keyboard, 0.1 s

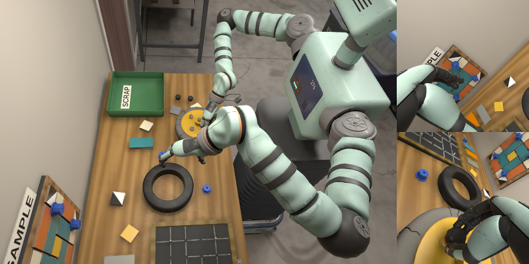R 120 892 646, 1 100 1, -60 1 -80, 21, tips 13 22 104, 20 56 105, 5 56 105. L 14 587 305, 0 100 0, 100 0 7, 81, tips 13 10 103, 20 -89 104, 5 -89 105. Base. Camera 1898, 7 83 56, 100 -9 0

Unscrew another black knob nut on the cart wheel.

R> q7 x15
